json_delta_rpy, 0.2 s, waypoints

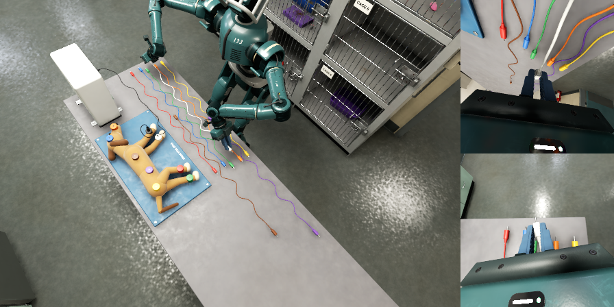R 432 -390 87, 12 -71 -70, -98 -20 3, 13. L 432 385 103, 2 58 -81, -98 -14 -12, 13. Base. Camera 894 831 1266, -34 -31 -89, -77 64 7

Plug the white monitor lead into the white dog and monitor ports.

{"right": {"position": {"x": 34.6, "y": 10.3, "z": 70.0}, "rotation": {"roll": -2.0, "pitch": 2.6, "yaw": 19.8}, "grip": 0.00}, "left": {"position": {"x": 33.3, "y": -53.8, "z": 60.0}, "rotation": {"roll": -17.9, "pitch": -10.7, "yaw": 15.2}, "grip": 0.00}, "base": {"forward": 0.5, "left": -0.3, "turn_left": 0.0}}
